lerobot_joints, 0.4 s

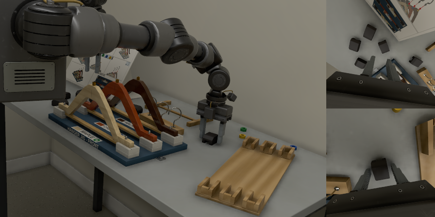R joints 88 -14 -138 30 -59 39 -63, 666 -68 839, 0 0 -100, 47 -88 0, 58. L joints 120 65 -124 124 -78 6 14, 401 431 962, 0 0 -100, 74 -67 0, 32. Torso joints 733. Base. Camera -139 -1176 1359, 46 84 -30, 89 -45 9
{"right_j1.pos": 87.8, "right_j2.pos": -13.9, "right_j3.pos": -138.5, "right_j4.pos": 29.6, "right_j5.pos": -59.1, "right_j6.pos": 38.9, "right_j7.pos": -62.8, "right_grip.pos": 52, "left_j1.pos": 119.7, "left_j2.pos": 65.1, "left_j3.pos": -124.0, "left_j4.pos": 124.0, "left_j5.pos": -78.0, "left_j6.pos": 6.2, "left_j7.pos": 14.0, "left_grip.pos": 29, "t1.pos": 732.5, "forward.pos": 0.0, "left.pos": 0.0, "turn_left.pos": 0.0}

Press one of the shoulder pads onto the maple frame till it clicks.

{"right_j1.pos": 87.8, "right_j2.pos": -14.0, "right_j3.pos": -138.8, "right_j4.pos": 29.3, "right_j5.pos": -59.0, "right_j6.pos": 39.3, "right_j7.pos": -62.7, "right_grip.pos": 18, "left_j1.pos": 119.7, "left_j2.pos": 65.1, "left_j3.pos": -124.0, "left_j4.pos": 124.0, "left_j5.pos": -78.0, "left_j6.pos": 6.3, "left_j7.pos": 14.0, "left_grip.pos": 29, "t1.pos": 732.5, "forward.pos": 0.0, "left.pos": 0.0, "turn_left.pos": 0.0}
